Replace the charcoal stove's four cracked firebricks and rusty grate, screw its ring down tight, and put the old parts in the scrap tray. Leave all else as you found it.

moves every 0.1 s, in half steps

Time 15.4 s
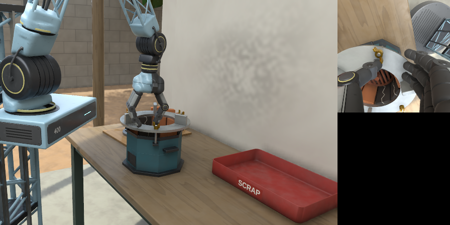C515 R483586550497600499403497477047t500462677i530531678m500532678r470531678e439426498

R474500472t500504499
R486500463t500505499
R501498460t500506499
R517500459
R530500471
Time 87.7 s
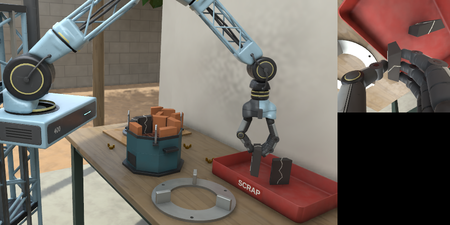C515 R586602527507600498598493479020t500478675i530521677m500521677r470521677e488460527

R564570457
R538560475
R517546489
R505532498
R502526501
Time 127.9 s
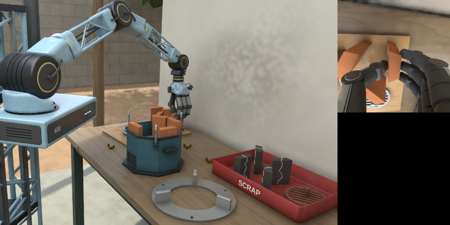C515 R519616685504600494559492420020t500478675i530521677m500521678r470521677e444496614

hold
hold
hold
R501478498
R497456494
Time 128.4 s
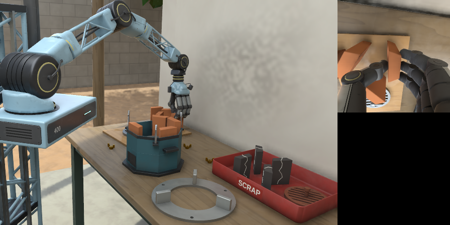C515 R519615685504600493559492420020t500478675i530521677m500521678r470520678e444496614

R487434473501494498500
R474426447500488500500e462414470
R463426425500484500500e450400462
R456430413500484500500
R454432404498482499500
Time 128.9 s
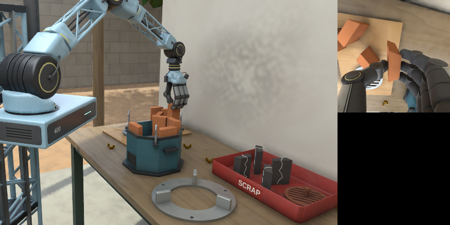C515 R512598670505600495567493426020t500478675i530521677m500521678r470520678e434473604

R452432399497480501500
R451436398497478501500
R449438397499478502500
R450438395499478502500
R450440395497480501500
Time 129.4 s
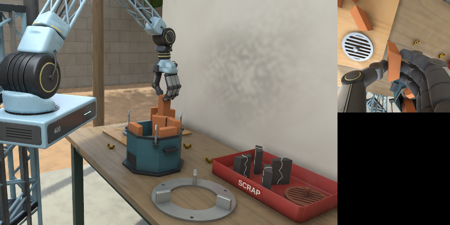C515 R499582644506600497580493440020t500478675i530521677m500521678r470520678e424447583

R451446401497480501500
R455452407497480501500
R456456405497480501500
R451460398497480501500
R446466391499478502500
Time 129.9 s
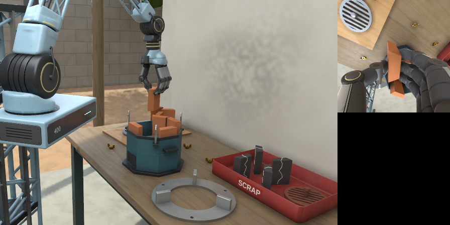C515 R487570618508600497589492456020t500478675i530521677m500521678r470520678e415430558

R444478385499478502500
R446488386497478501500
R446498389497478501500
R456502405497480501500
R467502430499484502500
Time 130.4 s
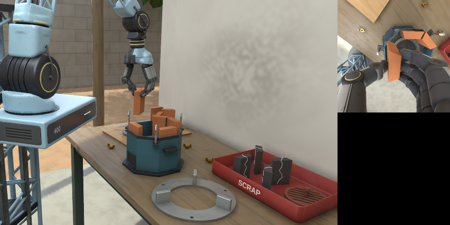C515 R473568590508600499596492475020t500478675i530521677m500521678r470520678e408421530

R479500459
R491500484497496501500
hold
hold
hold
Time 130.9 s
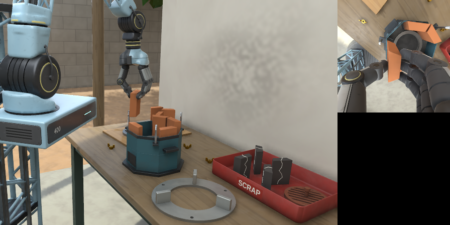C515 R470569584508600498598492479020t500478675i530521677m500521678r470520678e407420526

R497510496498504499500
R494524494496508495500
R495532497
R496534498
R501546498
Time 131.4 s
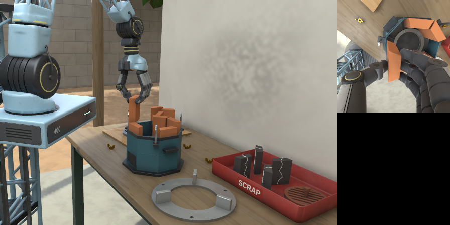C515 R470575584510599496597490476020t500478675i530521677m500521678r470520678e408421531

R503556499500500504500
R504556500501500512500
R506550501501500514500
R507544499502500513500
R504540500501500510500e533520543
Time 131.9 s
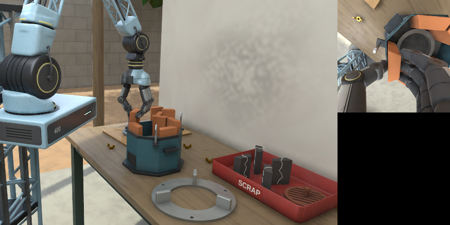C515 R471589584501600496597498476020t500478675i530520677m500521678r470520678e418426546

R503536499
R500532500
R498526499499500497500
R496520498
R497510501501500498500
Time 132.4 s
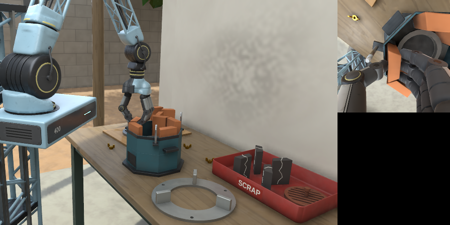C515 R471598584500600495597499476020t500478675i530520677m500521678r470520678e422430554

Rt500523490r500486494
R500504500
hold
R500504500t500518493i500491497m500488496r500490496
Rt500506498i500497499m500496499r500496499
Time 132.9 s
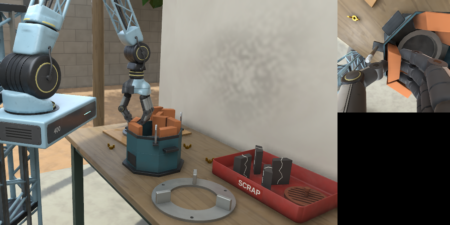C515 R471598584501600496597498476020t500477675i530520677m500521678r470520677e422429554

Rt500499500i500501500m500501500r500500501
Rr500501500
Ri500501500m500501500
Rt500499500i500501500m500501500r500501500
Rt500498500i500503500m500503500r500503500
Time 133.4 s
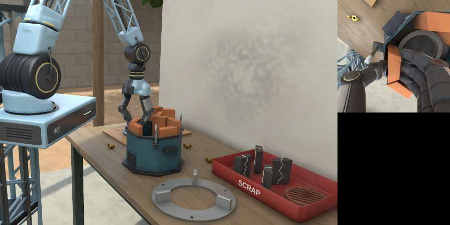C515 R471598584500600496597499476025t500475675i530522677m500523678r470522678e422430554

Rt500494500i500505500m500506500r500506500
Rt500493500i500505500r500506500
Rt500493500
hold
Rt500497501i500501501
R500498500t500501501
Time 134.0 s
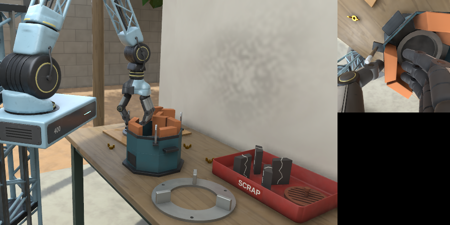C515 R471598584500600496597499476039t500466676i530528678m500528678r470529678e422430554

Rt500503500
R500494500t500503500
R498476499
R500452500
R502428508t500501500
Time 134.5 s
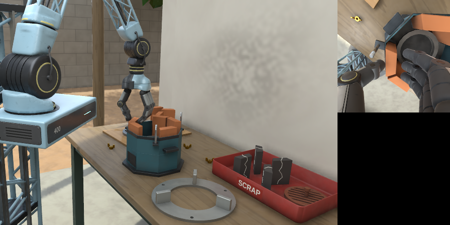C515 R471591584501600496597499476036t500469676i530528678m500528678r470529678e419427550

R507420520t500499500i500502500m500502500r500502500
R513434543498502499500t500497500i500504500m500503500r500503500
R519458565499502497500i500503500
R527488589t500498500
R531512606
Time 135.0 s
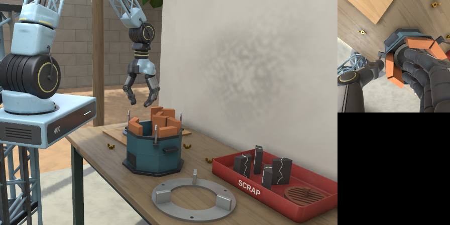C515 R476580600502600496597497475042t500466676i530531678m500531678r470531678e415426547

R534526614501500498500
R531532615502502496500e520546593
R529532614e517550591
R529534614
R532536613504500497500
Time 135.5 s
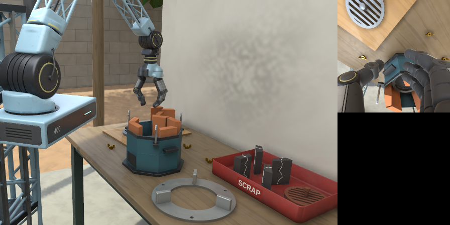C515 R484588630503600496597496475042t500466676i530531678m500531678r470532678e422439572

R530536612
R528534613503502495500
R528534616
R527536615
R528536613504502497500
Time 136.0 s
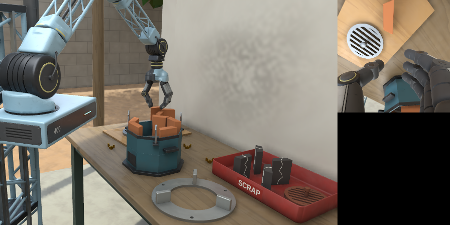C515 R492597660505600496596494473042t500466676i530531678m500531678r470532678e428456592

R527536610
R523532604505500496500
R518526580
R512518554
R506508526
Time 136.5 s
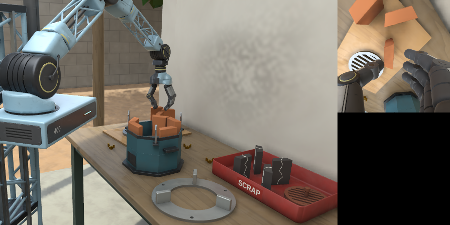C515 R496604682507600497596493473042t500466676i530531678m500531678r470532678e432473605

R502502508
hold
hold
R494512499
R488526501
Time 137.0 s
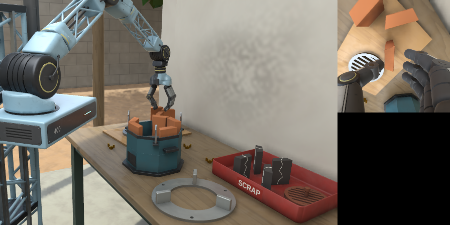C515 R496606682507600498596493473042t500466676i530531678m500531678r470532678e432474606

R486540501e490518518
R491542500t500502500i500497500m500498500r500499500e493522517
R496538500t500505500i500494500m500494500r500495500e500520513
R501528498t500509500i500491500m500491500r500492500e504516509
R501514498t500511500i500489500m500489500r500489500e503506504
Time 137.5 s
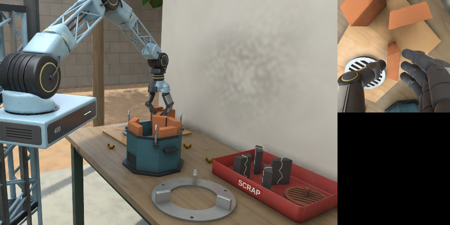C515 R494615682507600498596493473030t500472676i530525679m500525678r470526678e431479609

Rt500511500i500494500m500495500r500489500e502502501
Rt500502500i500494500m500494500r500495500
Rt500502499i500498499m500498499r500500499
Rt500511496i500492497m500493498r500496498
Rt500522491i500489496m500489496r500490497
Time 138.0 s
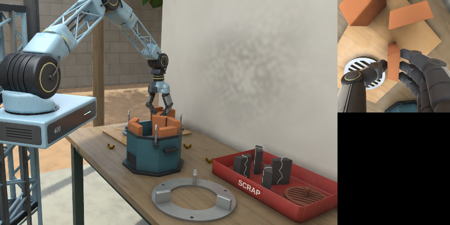C515 R494615682507600498596493473022t500476676i530520678m500520678r470521678e432479609

Rt500529487i500485494m500486494r500486495
Rm500485494
Rr500486495
hold
R500494500
R501478498
R501454494
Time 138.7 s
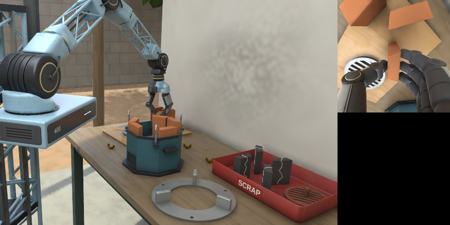C515 R494614682507600498596493473020t500477676i530519678m500520678r470521678e431478609

R505430471500498500500
R508414443
R514412419
R516416404
R517426393498498499500
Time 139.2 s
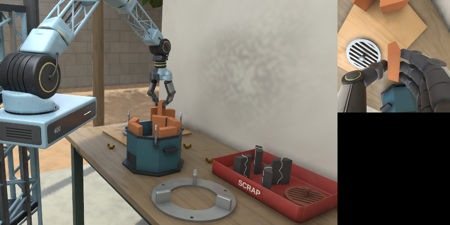C515 R497595667507600499596493474020t500477676i530519678m500520678r470521678e429460596

R517430389
R518434387
R519436385499498502500
R520440383
R520442383
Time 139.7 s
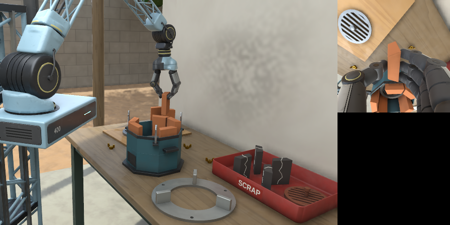C515 R502578637508600499597492476020t500477676i530519678m500520678r470521678e428442574

R520444383497498501500
R521448382
R520452379e484460425
R518456378e483464427
R519462376497498501500e486468429
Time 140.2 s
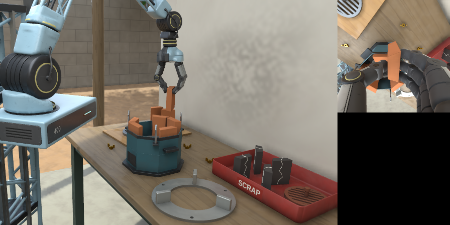C515 R507566606508600499597492477020t500477676i530519678m500520678r470521678e424430553

R522470375e492474432
R520492379499498502500e497482444
R519514390
R513530421
R507534454498500499500
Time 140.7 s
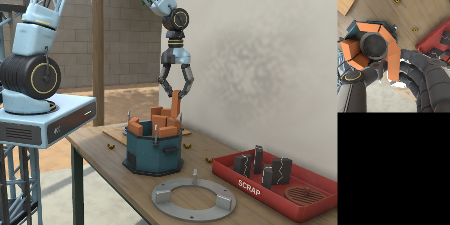C515 R512566577507600499597493478020t500477676i530519678m500520678r470521678e424426540

R502524483
hold
hold
hold
hold
